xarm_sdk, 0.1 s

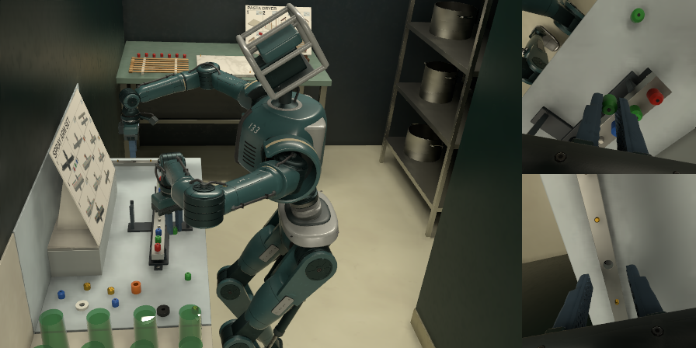R 503 -394 59, -1 0 -100, -1 100 0, 40. L 346 157 103, -2 1 -100, 86 50 -1, 17. Base. Camera 311 1460 1043, -13 -86 -50, -99 12 6
right.set_servo_cartesian([503.3, -393.9, 58.8, -179.9, -0.8, -179.2])
right.set_gripper_position(313)
left.set_servo_cartesian([345.5, 156.7, 103.2, -179.5, -0.8, 120.3])
left.set_gripper_position(128)
base.move(0.0, 0.0, 0.0)

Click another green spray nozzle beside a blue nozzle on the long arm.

right.set_servo_cartesian([503.3, -394.0, 58.8, -180.0, -0.8, -179.2])
left.set_servo_cartesian([377.6, 109.4, 114.5, -179.4, -0.4, 120.3])
left.set_gripper_position(0)
base.move(-0.2, -0.1, 0.0)
